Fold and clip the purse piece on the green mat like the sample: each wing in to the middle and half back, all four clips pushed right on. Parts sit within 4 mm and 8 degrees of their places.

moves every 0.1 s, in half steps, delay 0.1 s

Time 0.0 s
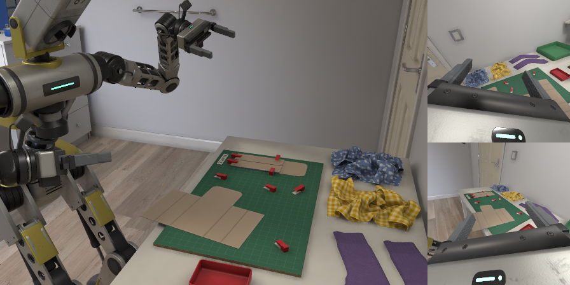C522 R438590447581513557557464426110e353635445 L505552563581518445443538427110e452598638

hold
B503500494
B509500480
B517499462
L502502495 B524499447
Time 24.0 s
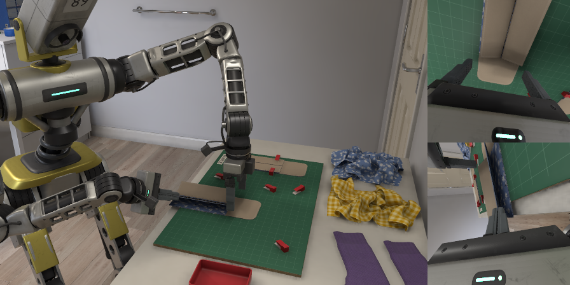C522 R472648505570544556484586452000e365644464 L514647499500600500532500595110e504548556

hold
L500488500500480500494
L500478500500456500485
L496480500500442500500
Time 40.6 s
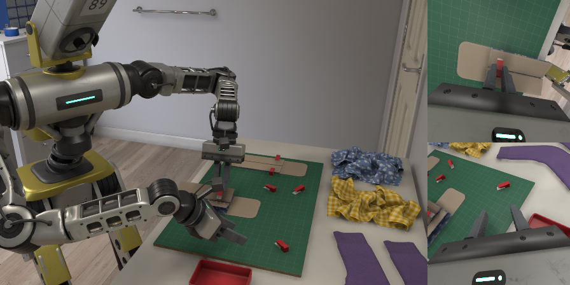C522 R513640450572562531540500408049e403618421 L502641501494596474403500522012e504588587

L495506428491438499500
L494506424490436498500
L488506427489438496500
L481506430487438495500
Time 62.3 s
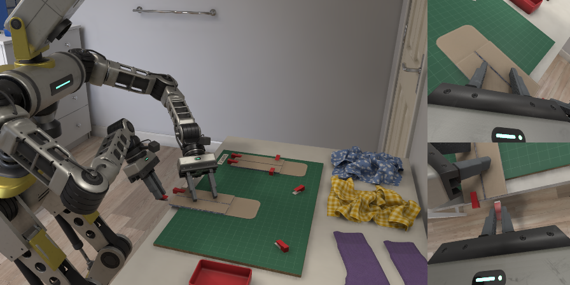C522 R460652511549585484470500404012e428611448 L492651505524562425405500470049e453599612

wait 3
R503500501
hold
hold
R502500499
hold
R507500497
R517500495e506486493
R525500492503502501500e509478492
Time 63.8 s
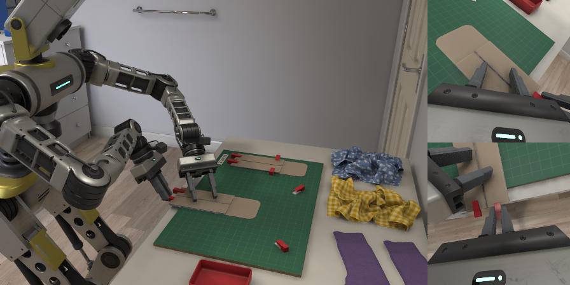C522 R466652510549586485470500405012e430606446 L492651505524561425405500470049e453599612

R517498495e509478496
R514498496e506484498
hold
hold
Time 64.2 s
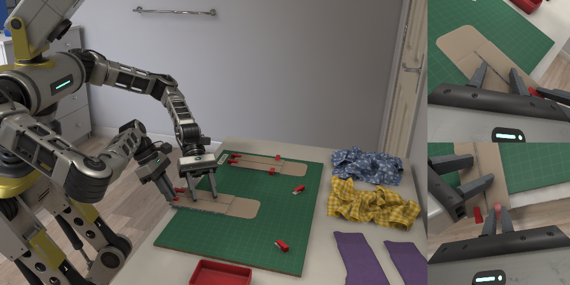C522 R469652509549586485470500405012e432602445 L492651505524561425405500470049e453599612

hold
L497498503
L497478508505502502500
R500492500 L499458524507512501500
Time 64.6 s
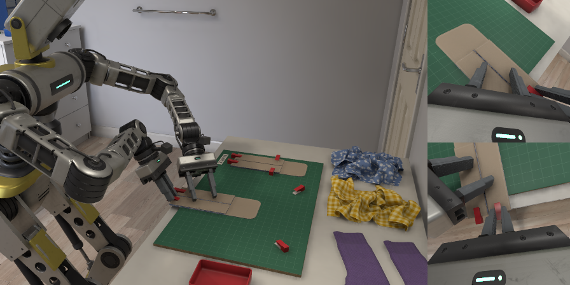C522 R469651508549586485470500405012e432602445 L492650506523563426405500470049e453599612

R500488500 L500452546512524502492
R514488496 L507466558516536502500
R527494491 L520478561519544503488
R538498486 L530488565520552502500
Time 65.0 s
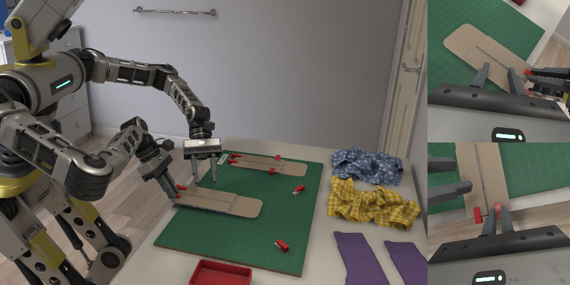C522 R472649508549586485470500405012e432601445 L494642518505571430400501493035e454591617

R546500485 L534492568522556499495
R546504485 L539496570523558497500
R542506486 L541500571522558495500
R528510490 L544502572522556491500
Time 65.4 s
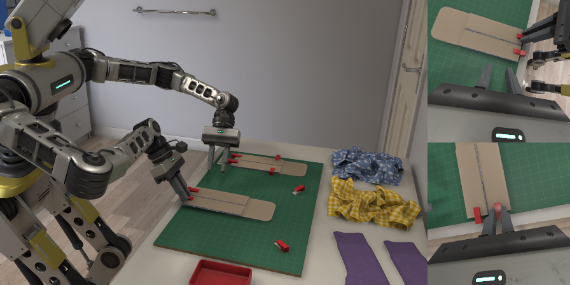C522 R481650505549586485470500405012e432599444 L502641532480581445406500534030e458588608

R511512495 L545502574521556489500
R500510500 L543504571519554488500
R498504501500500500514 L538512562517550488500
L525512544513534490500
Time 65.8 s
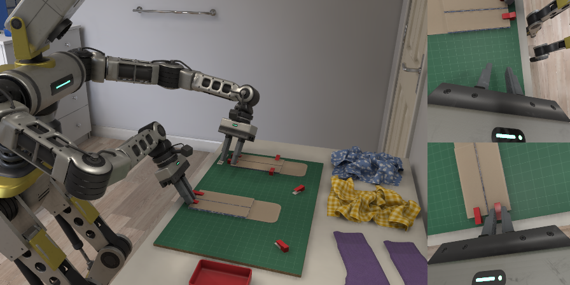C522 R483651504549586485470500405012e432600444 L510641545470588464423500564030e461584598

hold
R500500500
hold
R498482501500488500500
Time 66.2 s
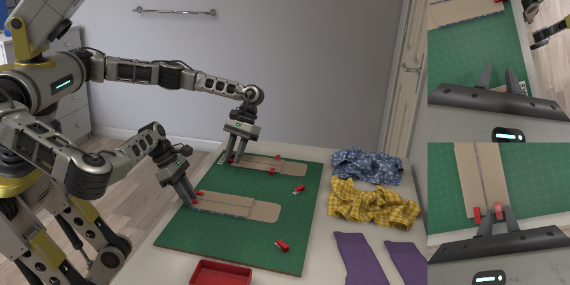C522 R483652504549586485470500405026e432600444 L512642549470591470430500572030e462583592

R492456501500472500500
R495450493500454500500
R506464484500442500500
R514480477500434500500
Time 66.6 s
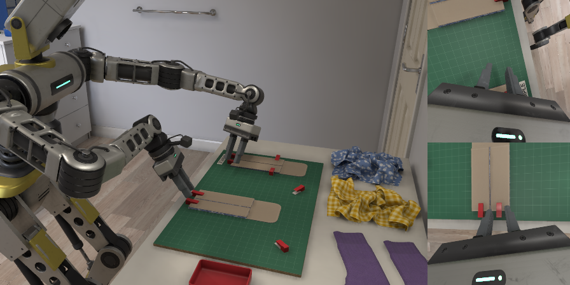C522 R482643503551586500500500400026e429594435 L512642549470591471430500572030e462583592

R517486473500430500500
R517492473500430500500e463468444
R519494472502432499500
R518498471500432500500
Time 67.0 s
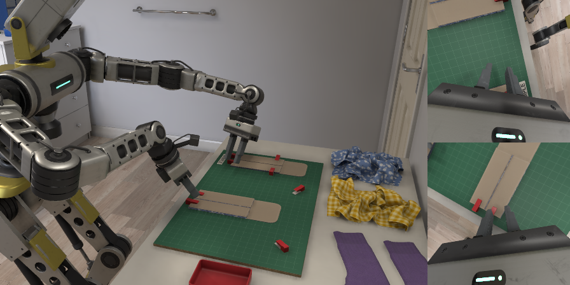C522 R485641498546586522543500410026e423589425 L512642549470591471430500572030e462583592

R517498469500430500500
R515498470500430500500
R515498470500430500500
R513500470500430500500
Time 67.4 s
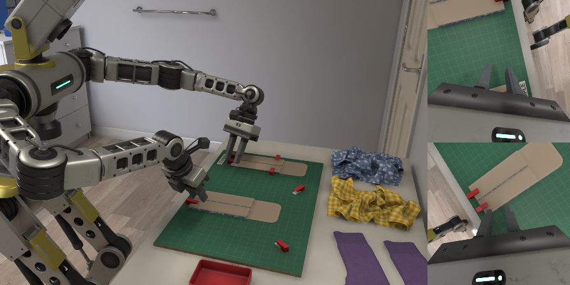C522 R490640490527586544585500447026e419586421 L512642549470591471430500572030e462583592

R511500469500428500503
R510500467500428500500
R512500467500430500500
R514502466500430500500
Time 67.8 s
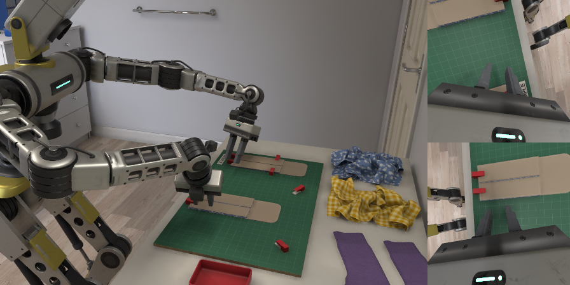C522 R492640483502586552600501495029e425588427 L512642549470591471430500572030e462583592

R515502463499430498500
R514504466501438497500
R509508470500446500500
R506510473500452500500
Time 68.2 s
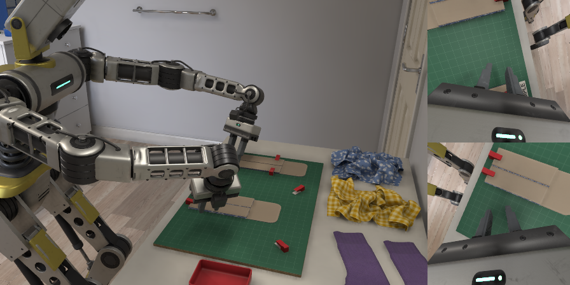C522 R495641477481585549593500536029e433587438 L512642549470591471430500572030e462583592

R506506482499470498500
R503502492497488499500
L500500500
hold
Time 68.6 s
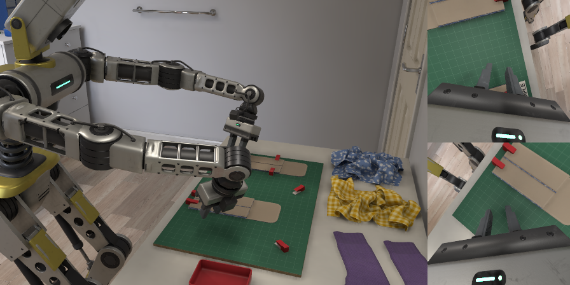C522 R495642474472585544585500553029e439586450 L512642549470591471430500572030e462583592

hold
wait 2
L503500501
hold
hold
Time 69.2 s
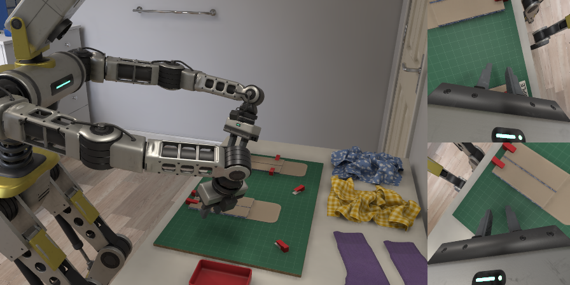C522 R496642474473586544585500552029e439585450 L512642549470591471430500572030e462583592

hold
B503500500
B511500498
B524500494
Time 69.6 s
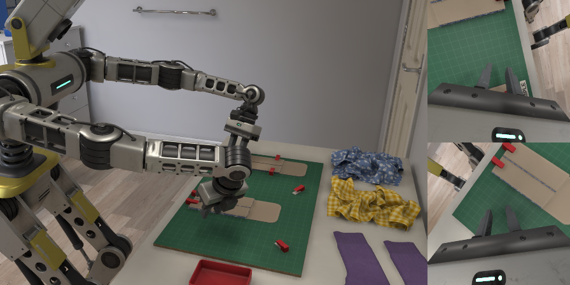C522 R496642474473586544585500552029e439585450 L513642549470591471430500572030e463583591

B539500490
B550499487
B558499486
B561499485
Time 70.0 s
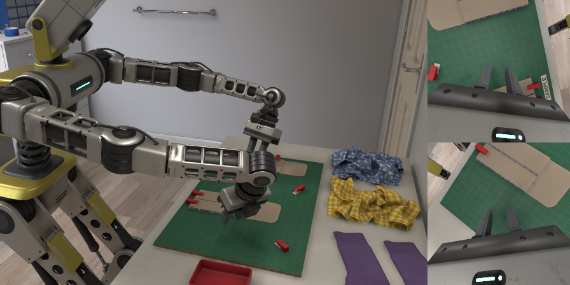C522 R514642465474586545587500549029e457585444 L534642540469591472433500574030e485583584

B561499485
B557499486
B549500488
B538500490
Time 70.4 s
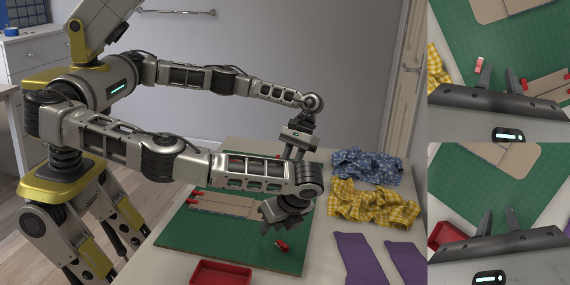C522 R534642456476586546589500546029e473585437 L556642529467591473436500577030e506583576

L498498501 B525500494
B511500497
hold
hold
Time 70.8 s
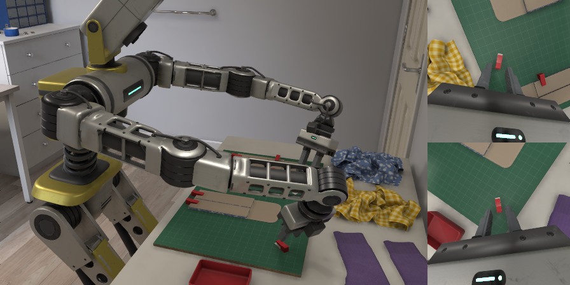C522 R541642451477586546590500544029e483585433 L565642525467591474437500578030e519583571

hold
hold
hold
hold
R496530511 L492530492
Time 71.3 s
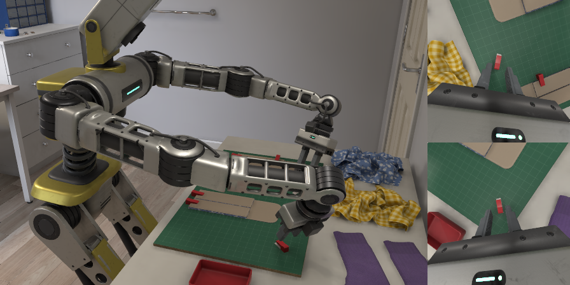C522 R541642452477586546590500545029e482585433 L564642525467591473437500578030e518583571

R491554519500502500500 L486556487
R492550517 L486552487
R496526506 L495526493
R499510503 L499510498
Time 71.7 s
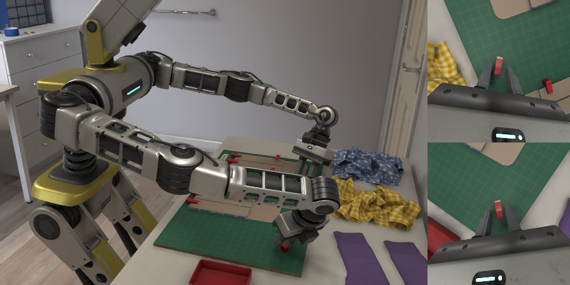C522 R540651454477586546590500544029e481590433 L562651523467591474437500578030e518588570

hold
hold
R500500500500500500471 L500500500500500500470
hold
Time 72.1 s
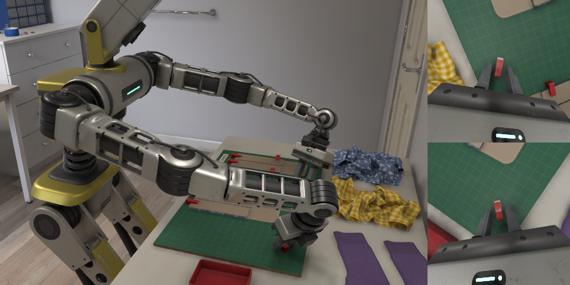C522 R540651455477586546590500544029e481590433 L562652523467591473437500578030e518588570

hold
hold
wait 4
R496500502 L498498501
hold
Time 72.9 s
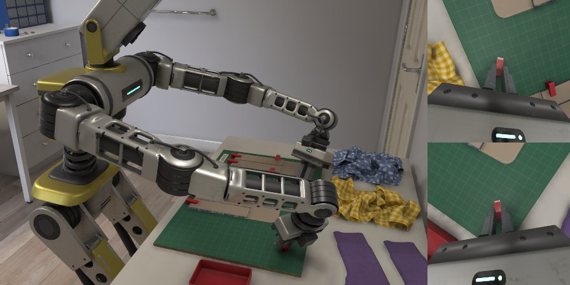C522 R540651455477586546590500544012e481590432 L562652523467591473437500578012e518588571

R497500499 L498500501
hold
hold
R492468508500508500500 L487468495500492500500
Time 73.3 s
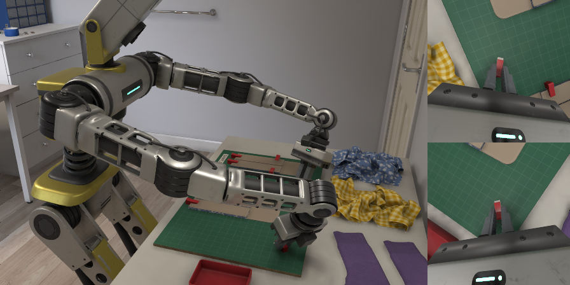C522 R539651455477586546590500544012e481590432 L562652523467591473437500578012e518588571

R483442516500520500500 L472438490500484500500
R468448527499528498500 L452444486499478498500
R455472537500532500500 L437472479500476500500
R449486544503536501500 L427490477499474503500
